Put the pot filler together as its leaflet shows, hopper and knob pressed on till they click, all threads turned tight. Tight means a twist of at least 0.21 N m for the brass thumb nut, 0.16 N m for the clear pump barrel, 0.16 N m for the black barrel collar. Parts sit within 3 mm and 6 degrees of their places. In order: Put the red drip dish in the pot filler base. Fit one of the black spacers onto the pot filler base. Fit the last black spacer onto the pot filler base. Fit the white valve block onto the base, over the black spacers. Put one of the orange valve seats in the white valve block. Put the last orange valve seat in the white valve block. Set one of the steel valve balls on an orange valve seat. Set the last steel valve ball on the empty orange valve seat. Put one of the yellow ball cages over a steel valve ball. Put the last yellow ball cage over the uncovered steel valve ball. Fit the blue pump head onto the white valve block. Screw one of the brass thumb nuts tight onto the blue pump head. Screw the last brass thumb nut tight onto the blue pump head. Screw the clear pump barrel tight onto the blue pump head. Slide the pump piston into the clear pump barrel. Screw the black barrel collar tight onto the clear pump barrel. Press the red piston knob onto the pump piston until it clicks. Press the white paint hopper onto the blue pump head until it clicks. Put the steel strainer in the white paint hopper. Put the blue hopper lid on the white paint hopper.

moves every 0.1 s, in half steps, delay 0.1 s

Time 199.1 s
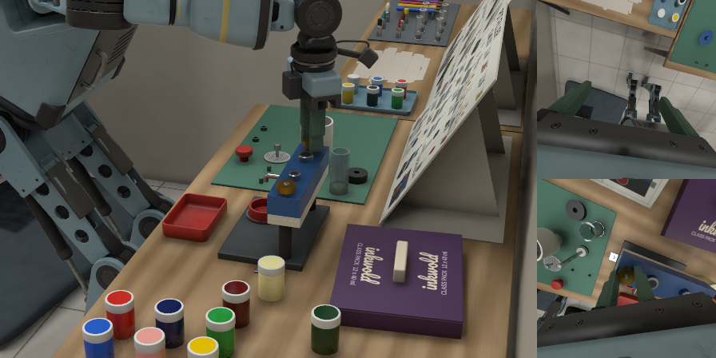C527 R514646570500600499523499403025e438585565 L502590739500600499475499403110e493565810

R500500500501610499500e501492501
R500500500500610500500
R500500500501610501500
R500500500503610500500
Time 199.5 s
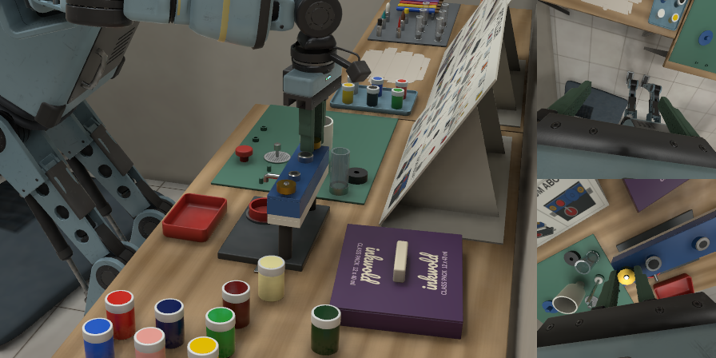C527 R514646570500600499445499417025e438584566 L502590739500600499475499403110e493565810

R500500500501610499500e501492501
R500500500500610500500
R500500500500610500500
R500500500501608499500
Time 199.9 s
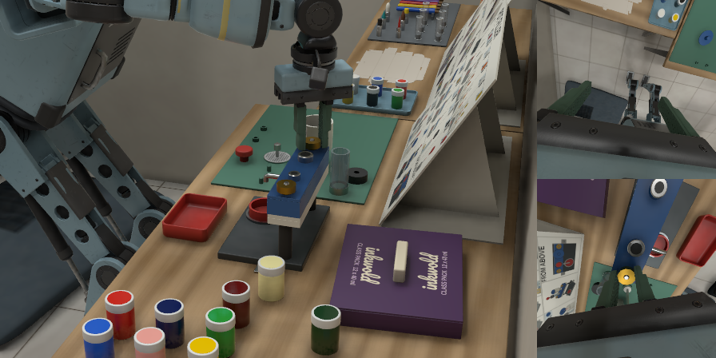C527 R514646570500600499401500483025e438583566 L502590739500600499475499403110e493566810

R500500500501610499500e499490501
R500500500501610499500
R500500500500606500500
R500500500500588500500
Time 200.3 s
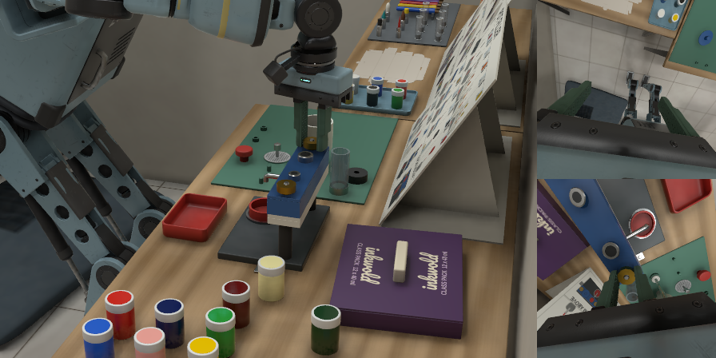C527 R514646570500600499420500560025e438581566 L502590739500600499475499403110e493565810

R500500500501564499500
R500500500501534499500
hold
R500500500500502500500
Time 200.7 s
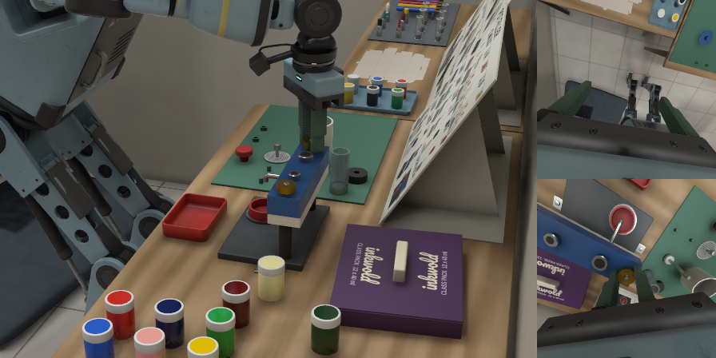C527 R514646570500600499457501590025e438581566 L502590739500600499475499403110e493565810

hold
hold
R500500500500478500510
R500500500500452500509
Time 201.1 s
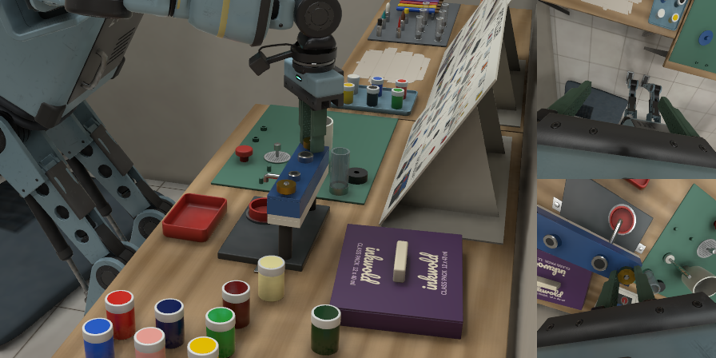C527 R514646570500600499457501590025e438581566 L502590739500600499475499403110e493565810

R500500500500426500500e500500500
R500500500500408500500
R500500500500398500500
R500502500499396501500
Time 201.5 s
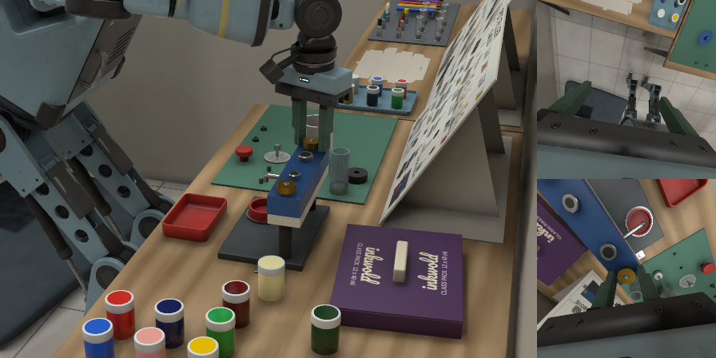C527 R514646570500600500414500551034e438582566 L502590739500600499475499403110e493565810

R500500500499396499500e499502499
R500500500499396499500
R500500500500396500500
R500500500500396500500
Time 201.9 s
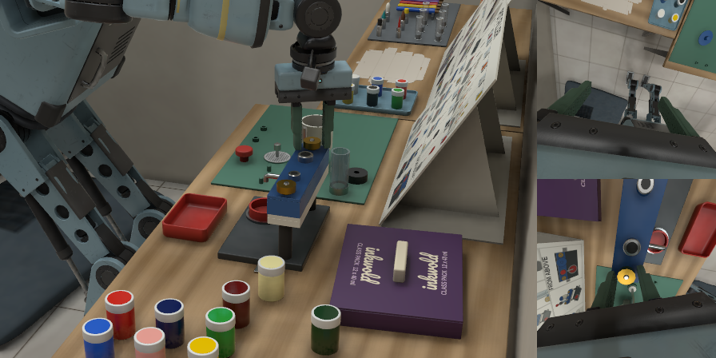C527 R514646570500600500403500477034e438583566 L502590739500600499475499403110e493565810

R500500500499396499500
R500500500499396499500e500500500
R501500501499396501500
R500498500499400501500
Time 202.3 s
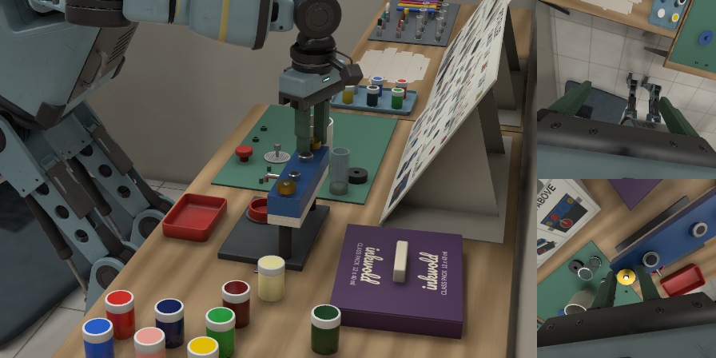C527 R514646570500600500446500416034e438584566 L502590739500600499475499403110e493565810

R500500500500418500500
R500500500500442500479
R500502500500488500500
R500500500500536500500
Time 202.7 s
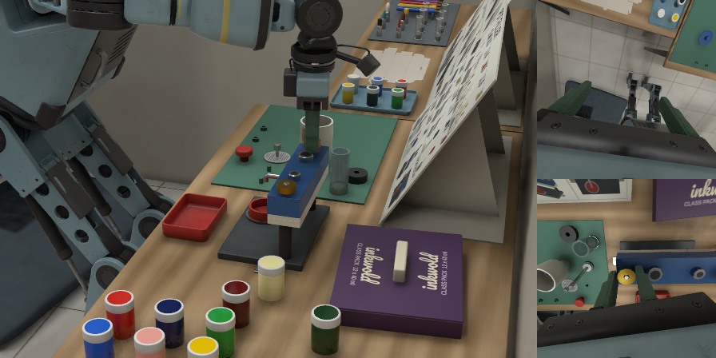C527 R514646570499600499495499400027e438585566 L502590739500600499475499403110e493565810

R500500500500574500500e499494501
R500500500501596499500
R500500500501606499500
R500500500500608500500e500488503
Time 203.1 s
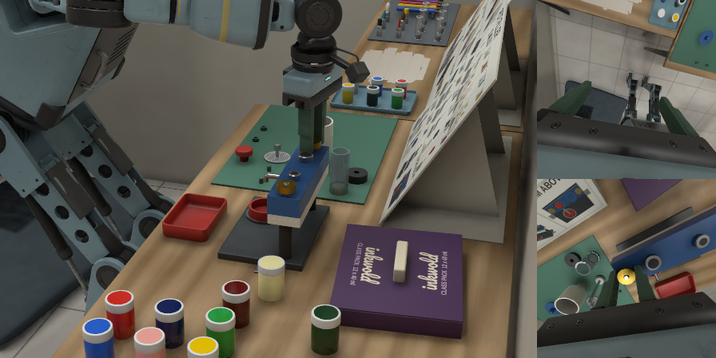C527 R514646570500600499442499418027e438585566 L502590739500600499475499403110e493566810

R500500500501608499500
R500500500501608499500
R500500500503608500500
R500500500503606500500
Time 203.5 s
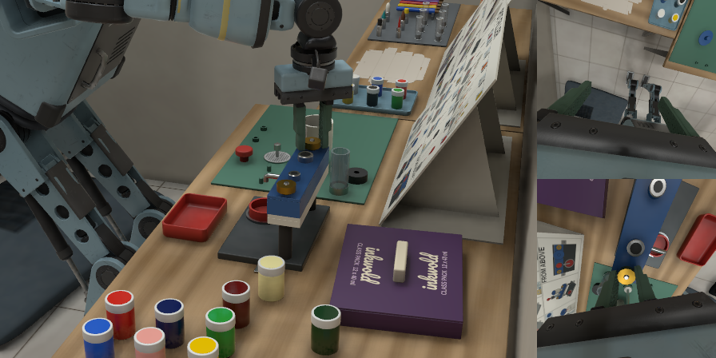C527 R514646570500600499401500484027e438583566 L502590739500600499475499403110e493565810

R500500500501586499500
R500500500500562500500e499494501
R500500500500534500500
R500500500500512500500
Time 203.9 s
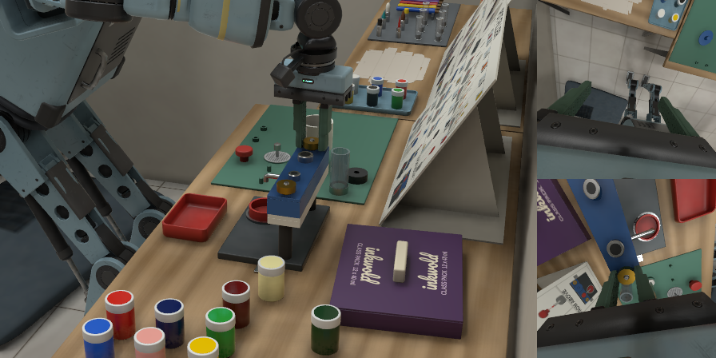C527 R514646570500600500408500540026e438582566 L502590739500600499475499403110e493565810

hold
hold
R500500500500546500500
R500500500500584500500
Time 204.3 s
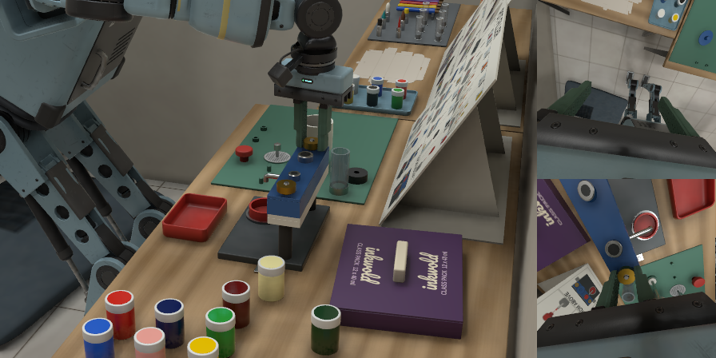C527 R514646570500600500411500545025e438582566 L502590739500600499475499403110e493566810

R500500500500564500500
hold
R500500500500500500500
hold
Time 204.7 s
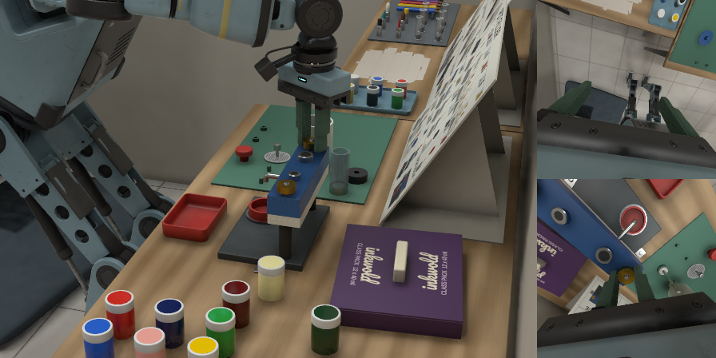C527 R514646570500600499432500573025e438582566 L502590739500600499475499403110e493566810

hold
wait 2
R500500500500476500510
R500500500500450500500
R500500500500424500500
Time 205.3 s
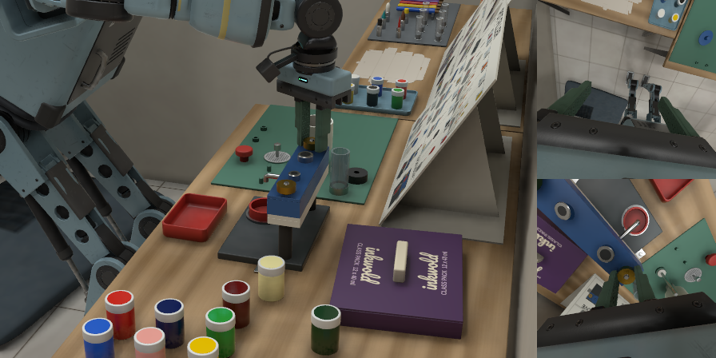C527 R514646570500600499423500564033e438582566 L502590739500600499475499403110e493566810

R500500500500404500500
R500500500500396500500
R500500500497394500500e500500500
R500500500497394500500
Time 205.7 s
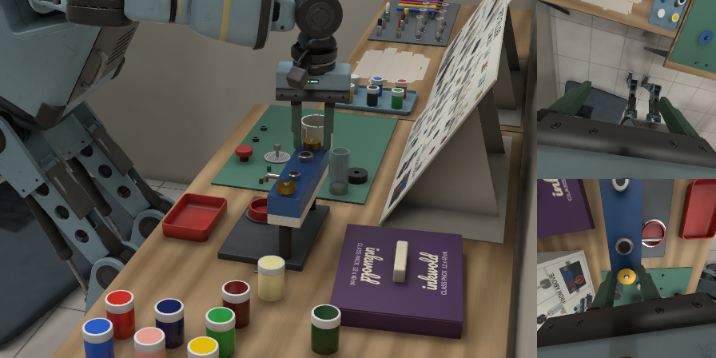C527 R514646570500600500400500500035e438584566 L502590739500600499475499403110e493566810

R501498501500396500500
R500502500500414500500
R500500500500442500478
R500500500500490500500
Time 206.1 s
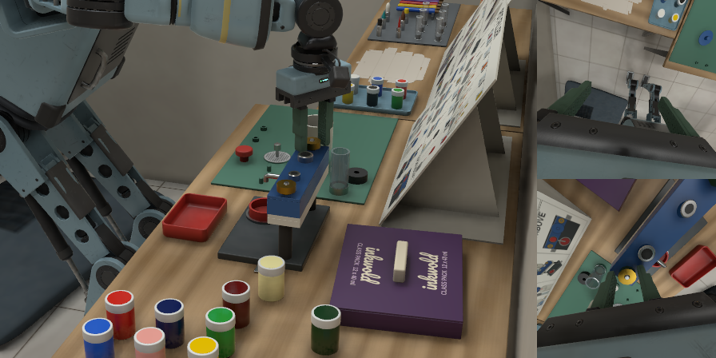C527 R514646570500600499422499437035e438585566 L502590739500600499475499403110e493565810

R500500500500536500500e503492503
R501500501500574500500
R501500501500594500500
R500500500500468500500
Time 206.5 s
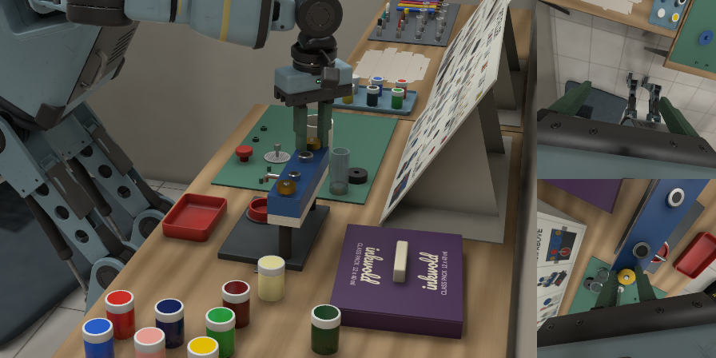C527 R514646570499600499407499463028e438584566 L502590739500600499475499403110e493566810

hold
hold
hold
hold
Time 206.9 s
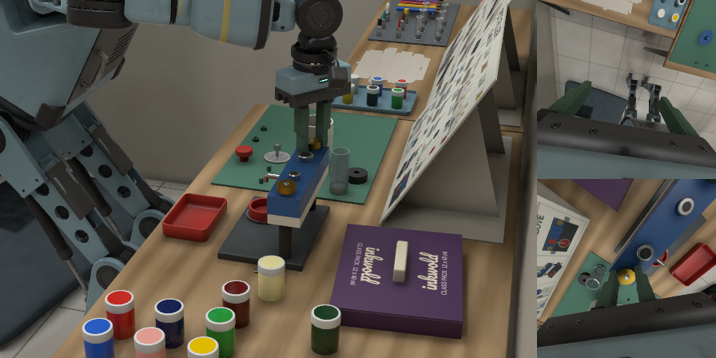C527 R514646570499600499418499443026e438585566 L502590739500600499475499403110e493566810

R500500500500522500500
R500500500500548500500
R500500500501578499500
R500500500501594499500e501492501
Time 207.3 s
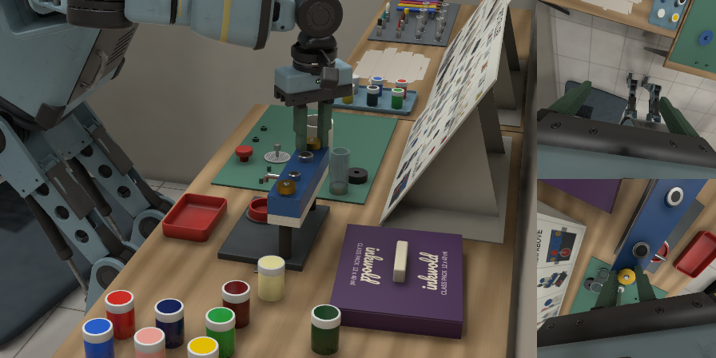C527 R514646570499600499407499463027e438585566 L502590739500600499475499403110e493566810

R500500500500578500500
R500500500500552500500
R500500500500540500500
R500500500500498500500
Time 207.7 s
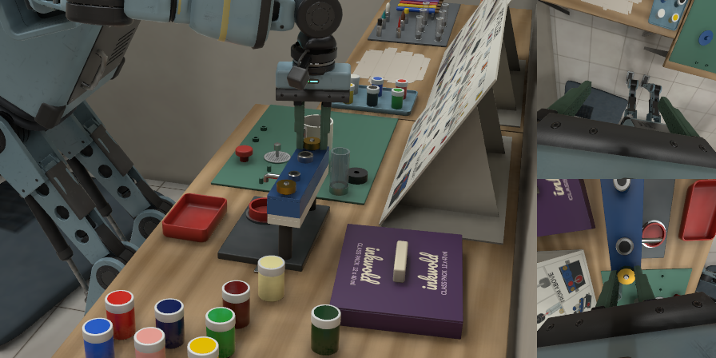C527 R514646570500600499401500512025e438584566 L502590739500600499475499403110e493566810

hold
R500500500500490500500
hold
hold
R500500500500474500510
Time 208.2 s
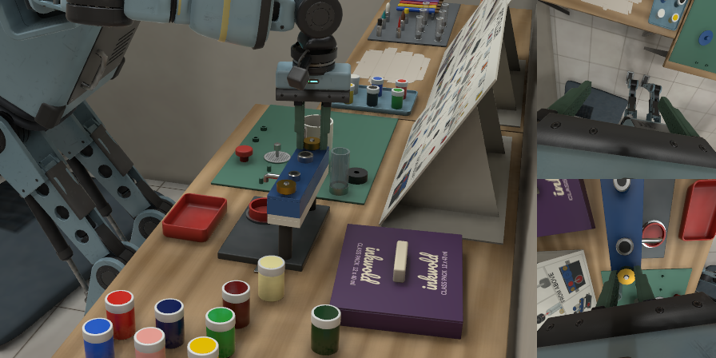C527 R514646570500600499400500508025e438584566 L502590739500600499475499403110e493566810

R500500500500450500500
R500500500500422500500
R500500500500402500500
R500500500500392500500e500502500
